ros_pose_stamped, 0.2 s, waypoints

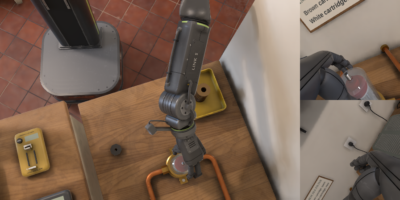R 495 12 444, 39 92 -3, 86 -38 -35, 81, tips 13 -10 103, 18 89 104, 3 90 105, -11 90 102, -24 88 86. L 630 459 132, 29 -10 -95, -84 -51 -20, 64, tips 13 -1 105, 20 -77 106, 5 -77 105, -8 -34 52, -18 -33 47. Base. Camera 656 367 960, -25 1 -97, 4 100 0
right_pose: {position: {x: 0.4949, y: 0.0123, z: 0.4441}, orientation: {x: -0.659, y: -0.280, z: -0.504, w: 0.482}}
right_gripper: {position: 0.0806}
right_thumb: {thumb_x: 0.0125, thumb_y: -0.0103, thumb_z: 0.1033}
right_index: {index_x: 0.0178, index_y: 0.0890, index_z: 0.1043}
right_middle: {middle_x: 0.0033, middle_y: 0.0896, middle_z: 0.1053}
right_ring: {ring_x: -0.0106, ring_y: 0.0899, ring_z: 0.1022}
right_little: {little_x: -0.0236, little_y: 0.0879, little_z: 0.0858}
left_pose: {position: {x: 0.6303, y: 0.4592, z: 0.1319}, orientation: {x: -0.855, y: 0.495, z: -0.153, w: 0.030}}
left_gripper: {position: 0.0635}
left_thumb: {thumb_x: 0.0125, thumb_y: -0.0009, thumb_z: 0.1047}
left_index: {index_x: 0.0202, index_y: -0.0770, index_z: 0.1056}
left_middle: {middle_x: 0.0052, middle_y: -0.0771, middle_z: 0.1050}
left_ring: {ring_x: -0.0085, ring_y: -0.0337, ring_z: 0.0515}
left_little: {little_x: -0.0184, little_y: -0.0328, little_z: 0.0469}
base: {forward: 0.0000, left: 0.0000, turn_left: 0.000}

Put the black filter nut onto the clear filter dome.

right_pose: {position: {x: 0.4947, y: 0.0124, z: 0.4442}, orientation: {x: -0.659, y: -0.280, z: -0.505, w: 0.482}}
left_pose: {position: {x: 0.6275, y: 0.4475, z: 0.1645}, orientation: {x: -0.848, y: 0.512, z: -0.138, w: 0.029}}
left_gripper: {position: 0.0514}
left_thumb: {thumb_x: 0.0125, thumb_y: -0.0099, thumb_z: 0.1047}
left_index: {index_x: 0.0202, index_y: -0.0727, index_z: 0.1056}
left_middle: {middle_x: 0.0052, middle_y: -0.0716, middle_z: 0.1051}
left_ring: {ring_x: -0.0085, ring_y: -0.0338, ring_z: 0.0555}
left_little: {little_x: -0.0173, little_y: -0.0331, little_z: 0.0500}
base: {forward: -0.0001, left: 0.0000, turn_left: 0.000}
